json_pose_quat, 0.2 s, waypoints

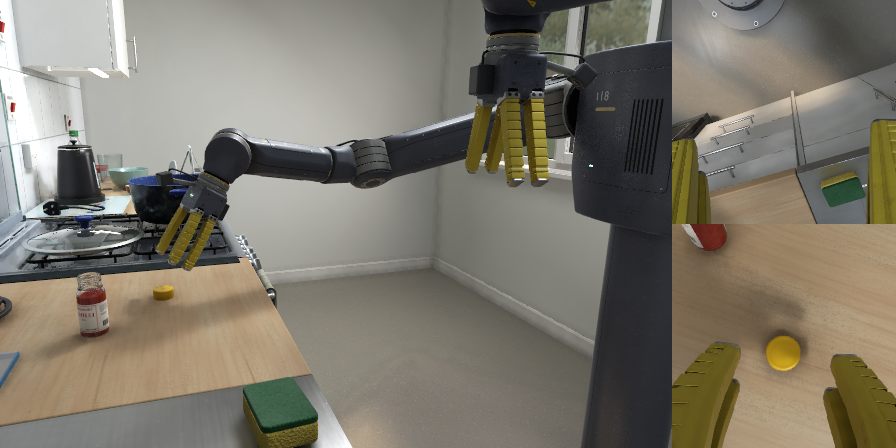R 874 -279 975, 50 17 -85, 31 -95 0, 65. L 428 128 1172, 0 0 -100, 18 98 0, 110. Camera 814 691 1255, -26 -94 -22, -96 27 1
{"right": {"position": [0.874, -0.279, 0.975], "rotation": [0.045, -0.950, -0.148, -0.271], "gripper": 0.065}, "left": {"position": [0.428, 0.128, 1.172], "rotation": [0.000, -0.090, -0.996, 0.001], "gripper": 0.110}}

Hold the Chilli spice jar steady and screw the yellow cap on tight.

{"right": {"position": [0.885, -0.276, 0.958], "rotation": [0.044, -0.950, -0.149, -0.271], "gripper": 0.061}}
